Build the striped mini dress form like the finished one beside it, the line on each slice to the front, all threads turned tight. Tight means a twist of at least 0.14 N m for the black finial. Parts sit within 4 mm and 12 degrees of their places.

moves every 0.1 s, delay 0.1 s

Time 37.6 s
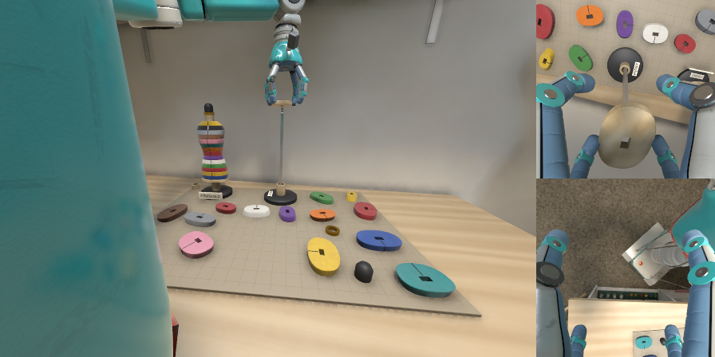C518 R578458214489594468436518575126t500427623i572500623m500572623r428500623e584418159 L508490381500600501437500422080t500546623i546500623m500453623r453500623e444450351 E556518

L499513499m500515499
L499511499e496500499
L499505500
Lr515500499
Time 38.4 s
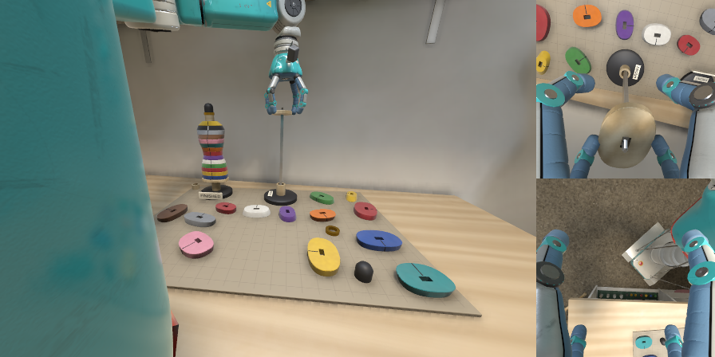C518 R578458214489594468436518575126t500427623i572500623m500572623r428500623e584418159 L508496381500600500437500422080t500546623i546500623m500453623r453500623e443450351 E556518

L500503499502500500500r516500498
L500511499507500500500m500517498
L499518499511500501500
L498520498515500502500
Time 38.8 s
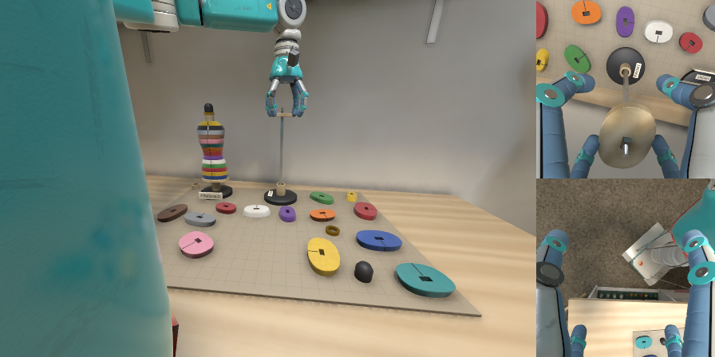C518 R578458214489594468436518575126t500427623i572500623m500572623r428500623e584418159 L508499381500600505437504422080t500546623i546500623m500453623r453500623e442451351 E556518

L499521498517500502500
L499522499518500502500
L499525499514500501500m500518498r517500499
L499532499507500500500
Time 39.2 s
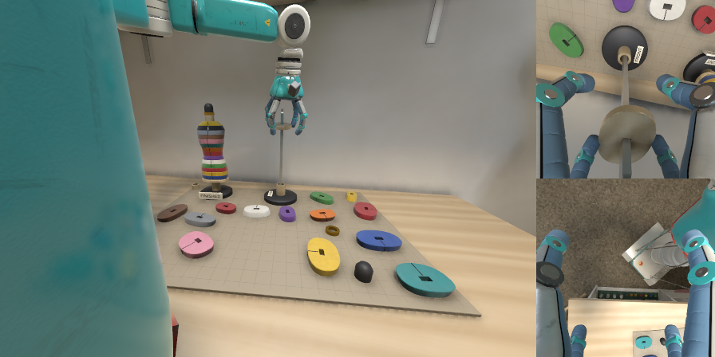C518 R578458214489594468436518575126t500427623i572500623m500572623r428500623e584418160 L508509381496595530437521425080t500546623i546500623m500453623r453500623e439453351 E556518

L499539500
L499542500498500500500
L499543500497500500500e508510504
L499543500497500499500m500519498
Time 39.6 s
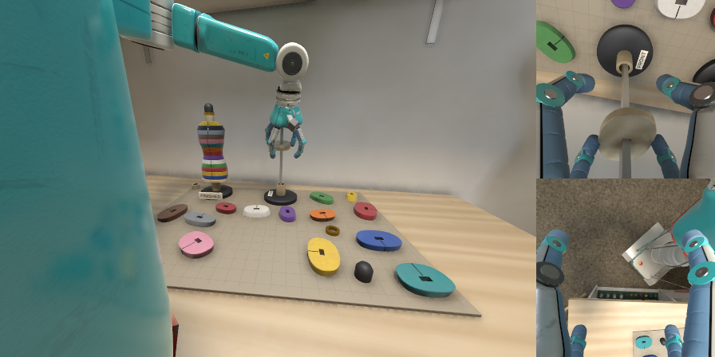C518 R578458214489594468436518575126t500427623i572500623m500572623r428500623e584418160 L508525381496594535437525427080t500546623i546500623m500453623r453500623e441457353 E556518

L499542499497500499500r518500498
L499541499
L499537500498499500500
L498528499498499500500
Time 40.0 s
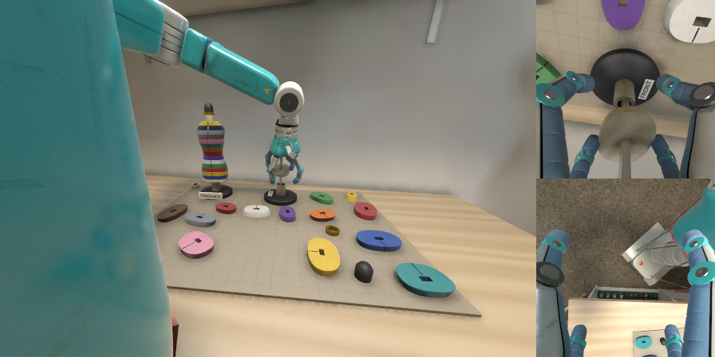C518 R578458214489594468436518575126t500427623i572500623m500572623r428500623e584418159 L508544381497595531437522426080t500546623i546500623m500453623r453500623e445463355 E556518

L498518499m500520498
L498507499499500500500
hold
hold
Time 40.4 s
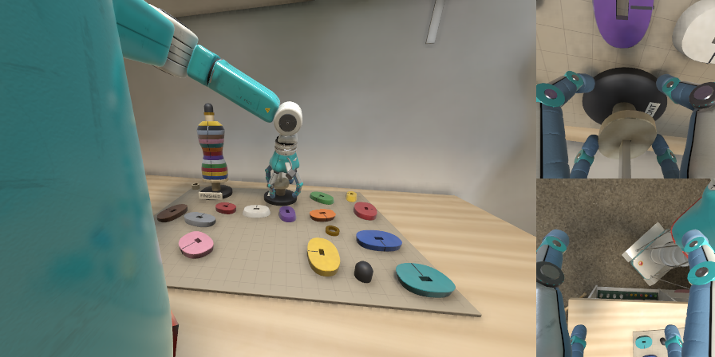C518 R578458214489594468436518575126t500427623i572500623m500572623r428500623e584418159 L508553381497595530437521425080t500546623i546500623m500453623r453500623e447467356 E556518

Lm500521497
Lt500508500i508500500m500513499r510500499
Lt500513500i513500500m500506501r503500501
Lm500504501r501500501
Lm500503502r499500501
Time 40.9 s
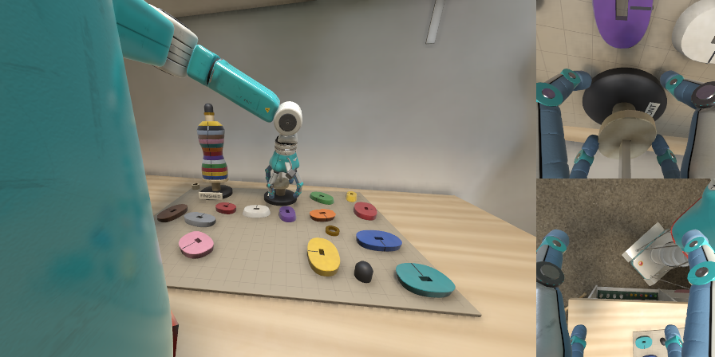C518 R578458214489594468436518575126t500427623i572500623m500572623r428500623e584418160 L508553381497596529437521425091t500556623i555500623m500451623r452500624e447467356 E556518

Lm500501501r498500501
Li501500500m500500501r496500500
L499499500m500498500r494500499
Lm500497500r492500499
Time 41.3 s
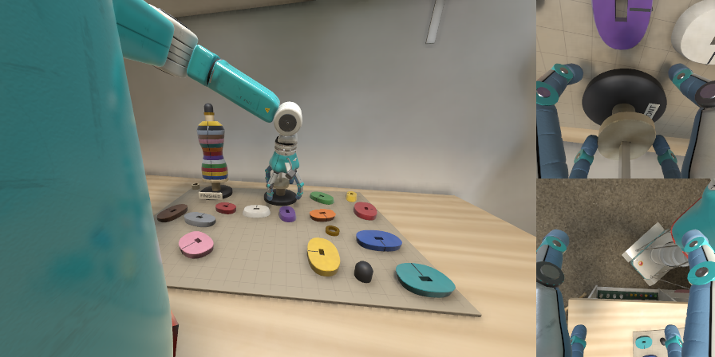C518 R578458214489594468436518575126t500427623i572500623m500572623r428500623e584418159 L508553381497596529437521425096t500559623i559500623m500450625r450500624e447467356 E556518

Lm500496500
Lm500496499
Lm500496499
Lm500496499r499500500
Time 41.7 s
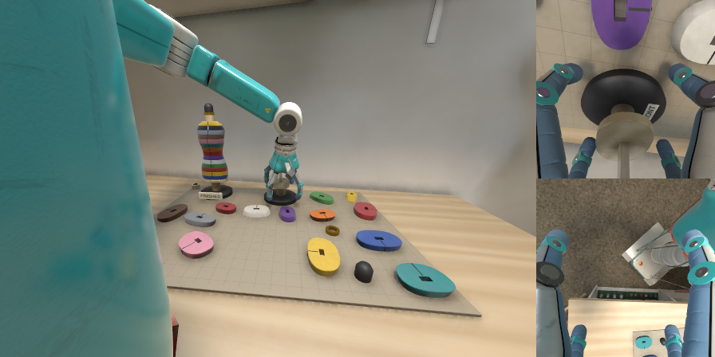C518 R578458214489594468436518575126t500427623i572500623m500572623r428500623e584418159 L508553381497596529437520425101t500559623i559500623m500445624r442500624e447467356 E556518

L500494496
L501487487
L504484475500498500500
L510488461499493500500
